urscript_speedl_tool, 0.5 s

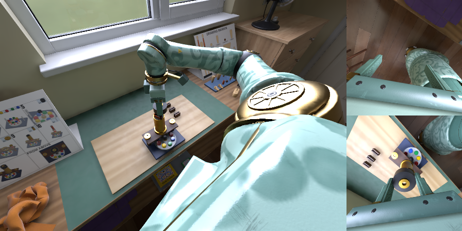R -51 380 371, 0 100 0, 6 0 -100, 53. L -308 655 -215, 0 100 0, 61 0 79, 110. Base. Head -52 49. Camera 1328, 0 76 65, 100 0 0

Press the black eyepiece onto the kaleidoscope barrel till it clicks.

speedl(in_tool([-0.009, 0.013, 0.013, 0.00, 0.01, 0.00]), a=5) # right
rq_move(158) # right
speedl(in_tool([0.000, 0.000, 0.000, 0.00, 0.00, 0.00]), a=5) # left
rq_move(0) # left
set_base([0.000, 0.000, 0.000])
set_head([0.00, 0.00])
